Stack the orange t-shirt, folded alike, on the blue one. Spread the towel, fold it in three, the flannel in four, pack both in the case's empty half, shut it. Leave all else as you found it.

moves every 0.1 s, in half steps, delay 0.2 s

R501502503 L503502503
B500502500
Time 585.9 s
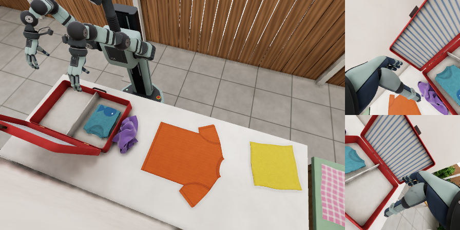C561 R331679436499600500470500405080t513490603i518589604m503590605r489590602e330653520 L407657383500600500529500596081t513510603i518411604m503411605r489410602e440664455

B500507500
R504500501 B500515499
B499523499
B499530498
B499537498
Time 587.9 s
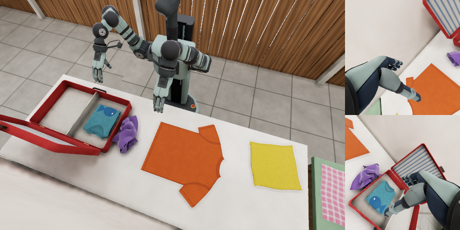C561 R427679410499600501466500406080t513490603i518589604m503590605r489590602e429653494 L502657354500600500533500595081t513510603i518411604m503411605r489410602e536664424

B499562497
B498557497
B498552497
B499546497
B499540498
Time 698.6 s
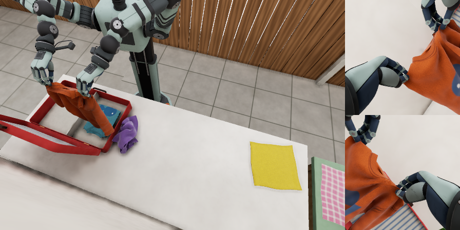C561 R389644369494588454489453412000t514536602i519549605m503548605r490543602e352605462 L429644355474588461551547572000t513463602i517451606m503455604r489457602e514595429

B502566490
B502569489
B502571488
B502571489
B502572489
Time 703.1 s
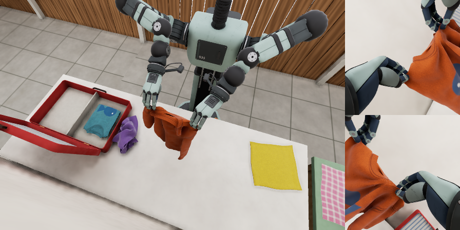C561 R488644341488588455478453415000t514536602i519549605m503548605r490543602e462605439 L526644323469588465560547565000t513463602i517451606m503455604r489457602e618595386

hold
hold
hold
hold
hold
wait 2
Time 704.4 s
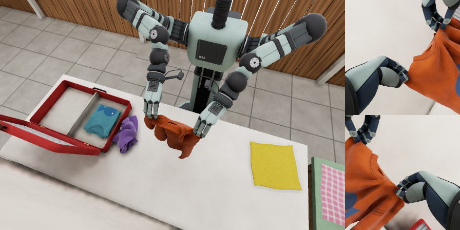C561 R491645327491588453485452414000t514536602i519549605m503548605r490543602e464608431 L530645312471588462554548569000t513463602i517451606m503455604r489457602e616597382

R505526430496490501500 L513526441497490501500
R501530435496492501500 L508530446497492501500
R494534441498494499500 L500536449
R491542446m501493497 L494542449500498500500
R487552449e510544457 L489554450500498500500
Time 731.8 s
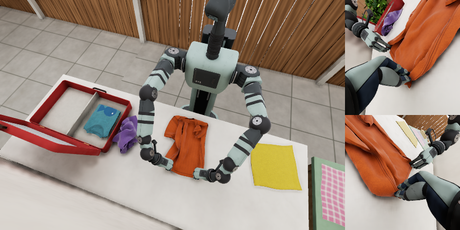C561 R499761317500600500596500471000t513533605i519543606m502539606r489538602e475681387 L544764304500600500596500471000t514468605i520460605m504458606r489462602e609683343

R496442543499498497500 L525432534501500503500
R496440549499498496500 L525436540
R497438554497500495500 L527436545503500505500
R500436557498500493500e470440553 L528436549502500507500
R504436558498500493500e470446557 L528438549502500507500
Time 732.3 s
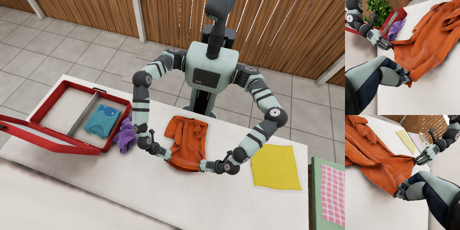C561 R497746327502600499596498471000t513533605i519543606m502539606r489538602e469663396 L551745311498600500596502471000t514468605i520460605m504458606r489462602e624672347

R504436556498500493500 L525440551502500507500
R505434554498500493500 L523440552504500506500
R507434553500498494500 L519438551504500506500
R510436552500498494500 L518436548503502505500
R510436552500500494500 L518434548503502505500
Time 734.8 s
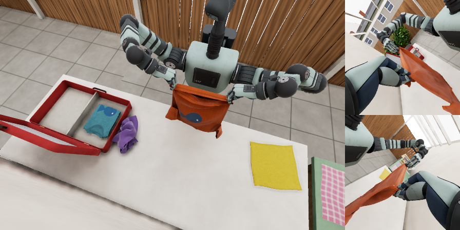C561 R508656378528595491591470472000t513533605i519543606m502539606r489538602e455641455 L569656360472595509591530472000t513468605i520460605m504458606r489462602e656653375

R501496503 L501496503
hold
hold
hold
hold
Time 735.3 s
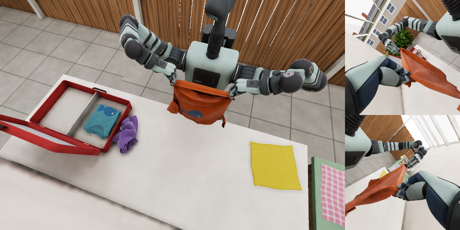C561 R508653379529595491591469472000t513533605i519543606m502539606r489538602e455641455 L569653360470595509591531472000t513468605i520460605m504458606r489462602e656653376

hold
hold
hold
hold
hold
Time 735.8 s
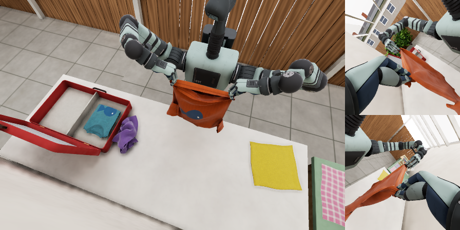C561 R508653379529595491591469472000t513533605i519543606m502539606r489538602e455641455 L569653360470595509591531472000t513468605i520460605m504458606r489462602e656653376

hold
hold
hold
hold
hold
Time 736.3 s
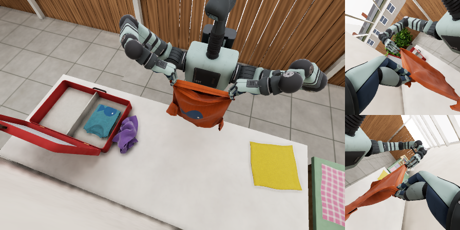C561 R508653379529595491591469472000t513533605i519543606m502539606r489538602e455641455 L569653360470595509591531472000t513468605i520460605m504458606r489462602e656653376

hold
hold
hold
hold
hold
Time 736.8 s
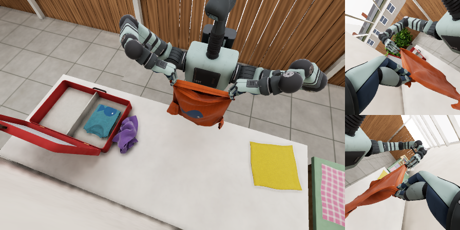C561 R508653379529595491591469472000t513533605i519543606m502539606r489538602e455641455 L569653360470595509591531472000t513468605i520460605m504458606r489462602e656653376

hold
hold
hold
hold
hold
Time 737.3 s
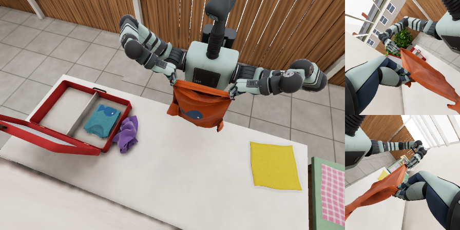C561 R508653379529595491591469472000t513533605i519543606m502539606r489538602e455641455 L569653360470595509591531472000t513468605i520460605m504458606r489462602e656653376

hold
hold
hold
hold
hold
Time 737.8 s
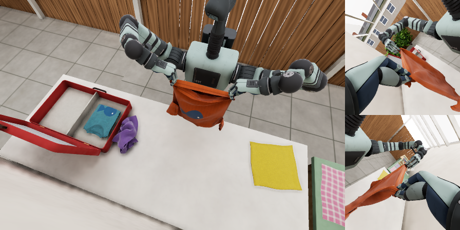C561 R508653379529595491591469472000t513533605i519543606m502539606r489538602e455641455 L569653360470595509591531472000t513468605i520460605m504458606r489462602e656653376

hold
hold
hold
hold
hold
hold
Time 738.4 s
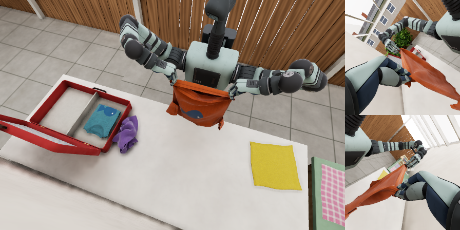C561 R508653379529595491591469472000t513533605i519543606m502539606r489538602e455641455 L569653360470595509591531472000t513468605i520460605m504458606r489462602e656653376

hold
hold
hold
hold
hold
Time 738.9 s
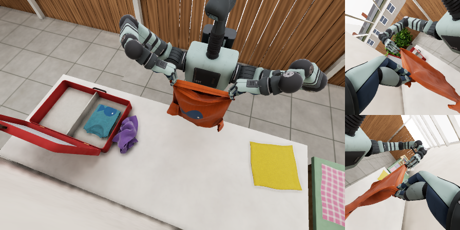C561 R508653379529595491591469472000t513533605i519543606m502539606r489538602e455641455 L569653360470595509591531472000t513468605i520460605m504458606r489462602e656653376

R502502507 L502502507
R507502523e487514513 L509504524
R514506547e475530523 L514506545
R518512565498500499500e466544531 L520512566
R518520572e466550531 L522520573
R516530565e468550525 L521530564
R514540551e473548518 L517540550
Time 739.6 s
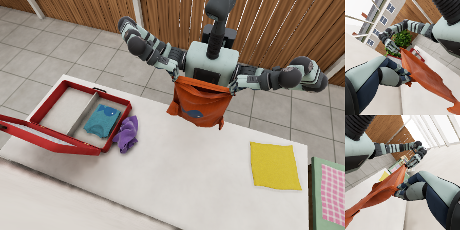C561 R511655388530595491591469472000t513533605i519543606m502539606r489538602e448650461 L572655370470595509591531472000t513468605i520460605m504458606r489462602e662658378

R511554537e473550510 L511556535
R507566523e474550502 L507566523
R500566500499500502500e480538491 L500566500499500497500
R493562477499500504500e488520479 L493562477
R486556455498500506500e495504471 L486556455497500497500
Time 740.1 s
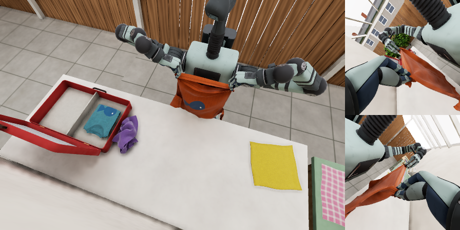C561 R513668399530595491591469472000t513533605i519543606m502539606r489538602e442662463 L575667380470595509591531472000t513468605i520460605m504458606r489462602e669669380

R484554442497502508500e501490466 L484554442495498496500
R482552435497502508500 L482554435493498496500
R482550435497502508500 L480552434491498495500
R483552437497502508500 L481554439491500495500
R483552444496500507500 L483552444493498496500
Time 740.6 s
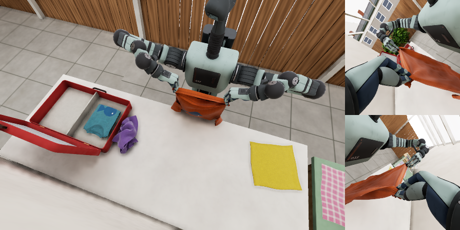C561 R509682385524596489592474472000t513533605i519543606m502539606r489538602e442660454 L571682367473596505592527472000t513468605i520460605m504458606r489462602e666668376

R484554448496500507500 L484554448495498496500
R486554449496502505500 L485554451495498496500
R487554449498502506500 L485554451493500496500
R487554451498502506500 L485554451493498496500
R485554451496502507500 L485554451492498497500
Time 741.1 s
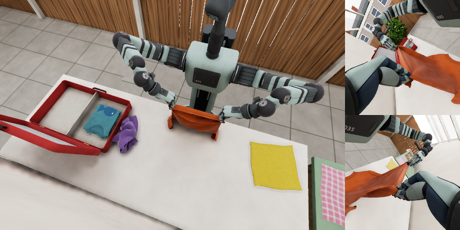C561 R505696370519597487593478472000t513533605i519543606m502539606r489538602e443658444 L566696352477597499593522472000t513468605i520460605m504458606r489462602e661667370

R485556451496502507500 L485556451494498498500
R487554451496500505500 L485554451495500496500e474510470
R487556449496500505500 L485556451493500496500e472512470
R486556449496502505500 L485556451493498496500e471506473
R485556451497502508500 L485556451495498496500
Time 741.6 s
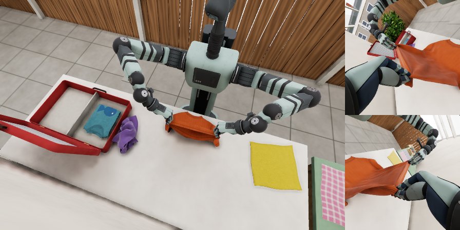C561 R501710357513598484594483472000t513533605i519543606m502539606r489538602e445658433 L562710338481598494594517471000t513468605i520459605m504458606r489462602e654669363

R486556453497502508500 L487556451495500496500
R487556451498500506500 L487556451495500496500
R487556451498500506500 L484556453495498496500
R485556451498500506500 L484558453495498496500
R484556453497502508500 L484556453493500496500
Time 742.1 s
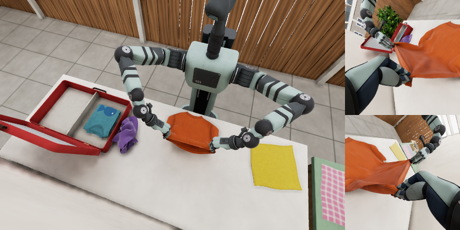C561 R496724343508598483595488471000t513533605i519543606m502539606r489538602e449661420 L558724325484598490595512471000t513468605i520459605m504458606r489462602e645670356

R486556453497502508500 L487556451493500496500
R486558453498500506500 L486556453495500496500
R486558453498500506500 L486558453495498496500
R484560453498500506500 L484558453496498494500
R486558453498502506500 L486558453495500496500
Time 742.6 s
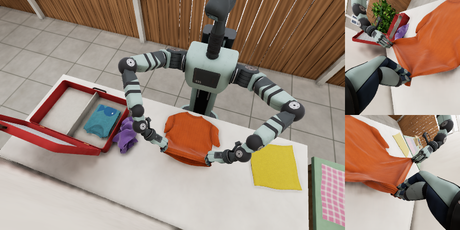C561 R492739330502598482596493471000t513533605i519543606m502539606r489538602e455668407 L554739312488598486595507471000t513468605i520459605m504458606r489462602e634674349

R486560455498502506500 L486558453495500496500
R486558455498500506500 L487558456
R486560455498500506500 L486558455497500497500
R486558455 L487560456497500497500
R486556459499500504500 L489554458495500496500
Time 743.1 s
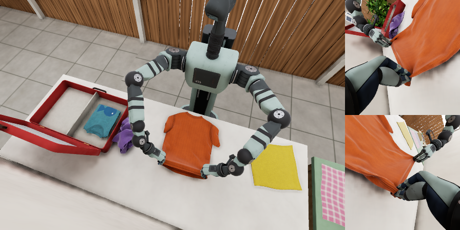C561 R488754317497598481596497471000t513533605i519543606m502539606r489538602e463680395 L551754299492598483596503471000t513468605i520459605m504458606r489462602e620682344

R488550466 L491548465
R492538474499500504500 L492538474
R493528483 L496528482498498499500
R497514491 L499514491
L501506498
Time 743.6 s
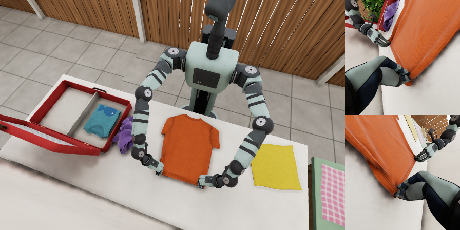C561 R485767308494598480596500471000t513533605i519543606m502539606r489538602e473694387 L548767289494598481596501471000t513468605i520459605m504458606r489462602e608691343

hold
hold
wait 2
R499500504
R497500503
hold
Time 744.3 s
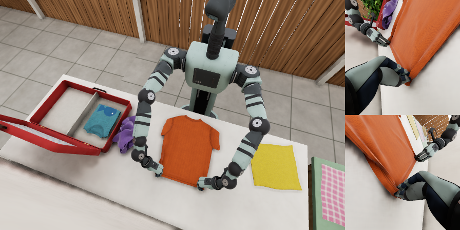C561 R485768307494598480596500471000t513533605i519543606m502539606r489538602e474695387 L548768288494598480596500471000t513468605i520459605m504458606r489462602e608692343

hold
R501502503
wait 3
L495492503499500497500
L490482505498500493500
L482474509496500488500
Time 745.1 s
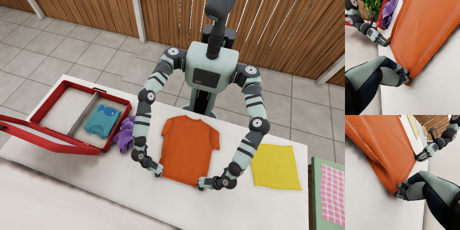C561 R485768307494598480596500471000t513533605i519543606m502539606r489538602e474695387 L547767288494598480596500471000t513468605i520459605m504458606r489462602e607691343

L475472511495500484500
L468472513494500481500
L464476513494500479500
L462482513492500478500e440486509
L459490514493500477500
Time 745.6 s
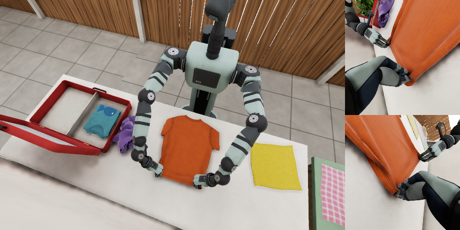C561 R485768307494598480596500471000t513533605i519543606m502539606r489538602e474695387 L541760290508597476595485472000t513468605i520459605m504458606r489462602e599683344

L459502516493500477500
L459510514493500477500
L462518513493500477500
L466522512493500477500
L469524511494500481500
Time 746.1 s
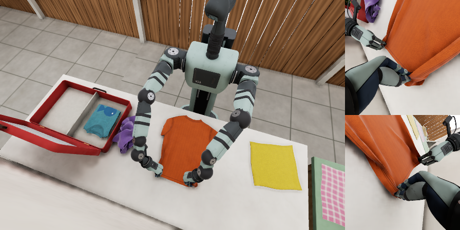C561 R485768307494598480596500471000t513533605i519543606m502539606r489538602e474695387 L531761293528591470589464473000t513467605i520459605m504458606r489462602e579685349

L476524509495500484500
L483522507496500488500
L489516507497500491500
L496510505497500495500
hold
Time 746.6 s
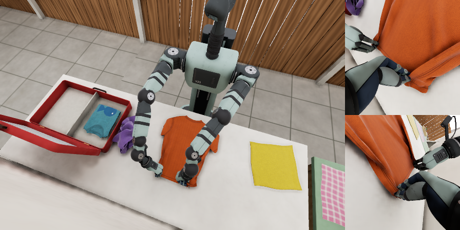C561 R484768307494598480596500471000t513533605i519543606m502539606r489538602e474695387 L526766294540585467583451475000t513467605i520459605m504458606r489462602e565696358

hold
hold
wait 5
L498500506501500509500t502478490i496510495m500506496r500498501
L491498508505500516500t501491496i497501499m499497499r499491501e523476482
L487496508506500521500t500506499i498489500m499488500r499483502
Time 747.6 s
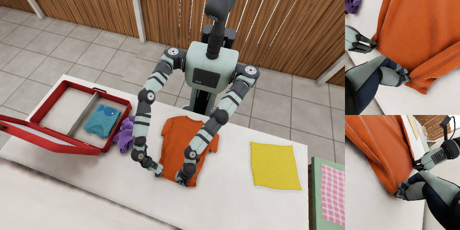C561 R485768307494598480596500471000t513533605i519543606m502539606r489538602e474695387 L525766294541585466583450475000t513467605i520459605m504458606r489462602e565696357

L485498508506500521500t500512500i499484501m499487500r500486500
L485498508506500521500t501515500i499483499m500486500
L487500508506500521500t500510501i500490500m500493500r501493499
L487498508506502521500t500504500i500497499
L487498506506500521500i500501500
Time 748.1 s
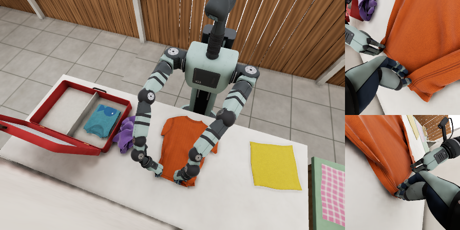C561 R485768307494598480596500471000t513533605i519543606m502539606r489538602e474695387 L520766296525592471591467473022t513478604i518443605m503443605r489446602e572691352

L487498506506500521500t500499500m500501500
L490496505508500522500
L496480505508500522500
L504458506507500523500
L509440510506500521500
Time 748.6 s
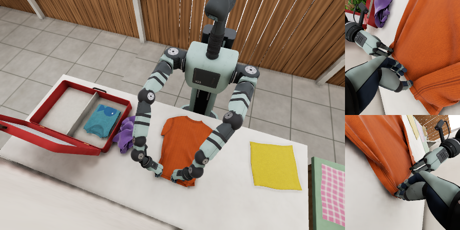C561 R485768307494598480596500471000t513533605i519543606m502539606r489538602e474695387 L516765297507597476595486471024t513479605i518442605m503442605r489442602e580691348

L518436515506500515500
L537440521506500506500
L559448524508500501500
L579456529509500499500
L595462532509500497500e592466501
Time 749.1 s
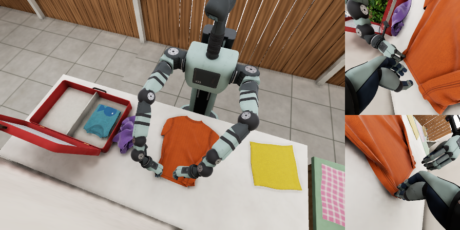C561 R485768307494598480596500471000t513533605i519543606m502539606r489538602e474695387 L521750300495598482596500471024t513479605i518442605m503443605r489442602e598679345

L595470536511500497500
L590476539511502497500
L583482543510502495500
L578486545510500495500
L576488549509500497500
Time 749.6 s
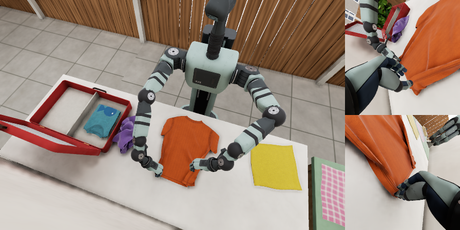C561 R485768307494598480596500471000t513533605i519543606m502539606r489538602e474695387 L545741309496599490596501471024t513479605i518442605m503443605r489442602e622671347

L576490551509500499500
L571492551508500496500
L560494548508500496500e558504524
L546498539507500498500e544506519
L535502529
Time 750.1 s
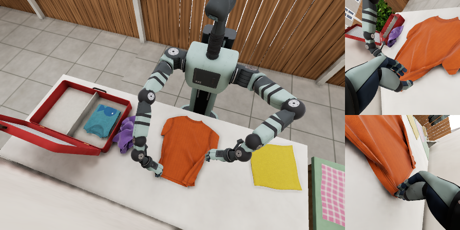C561 R485768307494598480596500471000t513533605i519543606m502539606r489538602e474695387 L564738322499600497596500471024t513479605i518442605m503443605r489442602e641669354

L518502515503500499500
L506500506
hold
hold
hold
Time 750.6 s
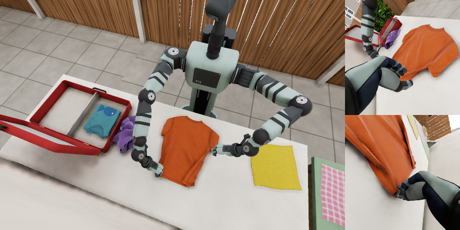C561 R485768307494598480596500471000t513533605i519543606m502539606r489538602e474695387 L570738326500600500596500471024t513479605i518442605m503443605r489442602e645670356

hold
L497502501
hold
hold
L499500502
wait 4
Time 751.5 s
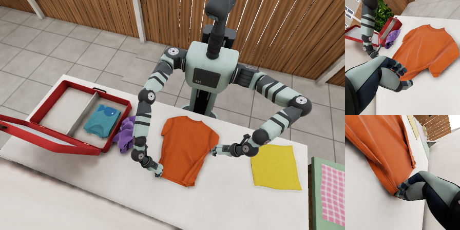C561 R485768307494598480596500471000t513533605i519543606m502539606r489538602e474695387 L569738326500600500596500471024t513479605i518442605m503443605r489442602e645670356

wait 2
L504506520
L506512540
L509518556
L511524563
L513532563
L511536561
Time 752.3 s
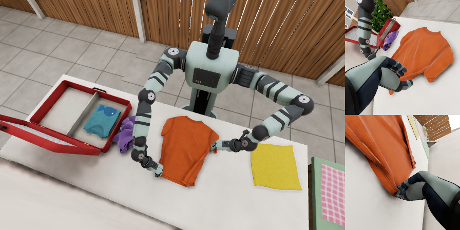C561 R485768307494598480596500471000t513533605i519543606m502539606r489538602e474695387 L571741336500600500596500471024t513479605i518442605m503443605r489442602e650672359

L509540556
L508542551
L507544547
L507546542
L506552538e508528501
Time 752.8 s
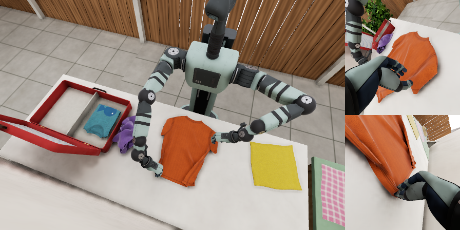C561 R485768307494598480596500471000t513533605i519543606m502539606r489538602e474695387 L574751350500600500596500471024t513479605i518442605m503443605r489442602e656677362

L506556534e505530497
L502556524
L502552513
L501544504
L501532503
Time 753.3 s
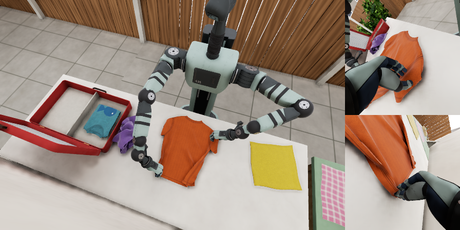C561 R485768307494598480596500471000t513533605i519543606m502539606r489538602e474695387 L575765356500600500596500471024t513479605i518442605m503443605r489442602e656683361

L499518502
hold
hold
Lm500499501
Lm500498501
Lt500498500i500501500m500500501r500502500
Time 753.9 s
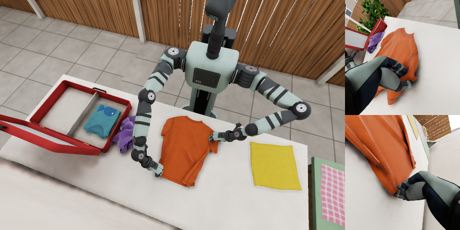C561 R485768307494598480596500471000t513533605i519543606m502539606r489538602e474695387 L575769357500600500596500471023t513479605i518442605m503443605r489442602e655685360

L499506502t500495500i500504500m500504501r500505500
L495508503t500495500r500505500
L494508504t500495500i500504500m500504500r500505500
L495508503t500495500i500504500m500504500r500505500
L495508503t500495500i500504500m500504501r500505500
L495506503t499495500i500504500r500505500
L496506505t499494499i500504500m500503501r500506500
